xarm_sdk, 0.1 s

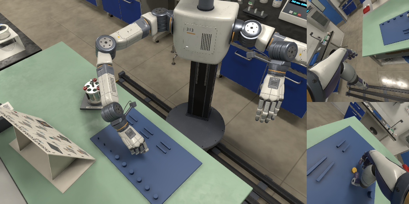R 658 -118 28, 2 5 -100, 34 94 6, 16, tips 17 25 106, 17 69 108, 6 43 74, -10 40 66, -21 39 60. L 448 330 258, 0 0 -100, -100 0 0, 96, tips 15 12 123, 21 -105 124, 4 -107 125, -13 -106 122, -28 -105 102. Base. Camera 1176 218 1008, -61 -29 -74, -37 93 -6
right.set_servo_cartesian([658.2, -118.4, 28.2, 176.7, 0.0, 160.0])
right.set_gripper_position(142)
right.move_thumb(17.3, 25.2, 106.3)
right.move_index(17.3, 69.2, 108.0)
right.move_middle(6.0, 43.3, 73.8)
right.move_ring(-9.7, 40.0, 66.2)
right.move_little(-21.4, 38.7, 59.8)
left.set_servo_cartesian([447.7, 329.9, 257.6, 180.0, 0.1, -90.0])
left.set_gripper_position(850)
left.move_thumb(14.8, 12.2, 123.0)
left.move_index(20.8, -105.3, 123.7)
left.move_middle(3.6, -106.6, 125.1)
left.move_ring(-12.9, -106.4, 121.5)
left.move_little(-27.7, -104.7, 102.0)
base.move(0.0, 0.0, 0.0)

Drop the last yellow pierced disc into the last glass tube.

right.set_servo_cartesian([659.5, -119.0, 12.8, 176.7, 0.0, 160.0])
right.move_thumb(17.4, 25.1, 106.3)
right.move_index(17.5, 69.6, 108.0)
right.move_middle(5.8, 43.4, 73.5)
right.move_ring(-9.8, 40.0, 65.6)
right.move_little(-21.2, 38.6, 59.9)
left.move_thumb(14.8, 12.2, 123.3)
left.move_middle(3.7, -107.2, 125.1)
left.move_ring(-12.9, -105.9, 121.4)
left.move_little(-27.7, -104.9, 102.1)
